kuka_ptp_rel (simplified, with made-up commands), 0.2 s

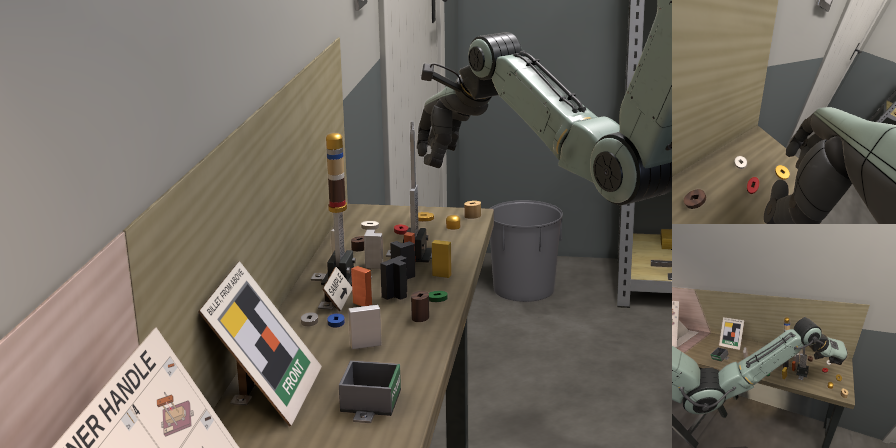R joints 69 17 97 1 -73 29, 349 -571 135, 34 0 -94, -2 -100 0, 24, tips 22 26 128, 22 86 130, 8 52 90, -14 49 80. Torso joints 707. Camera 732 1297 748, -11 -93 -36, -99 13 -5

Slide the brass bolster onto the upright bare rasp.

PTP_REL {A1 -0.68, A2 0.70, A3 -6.48, A4 -4.77, A5 6.01, A6 9.54}
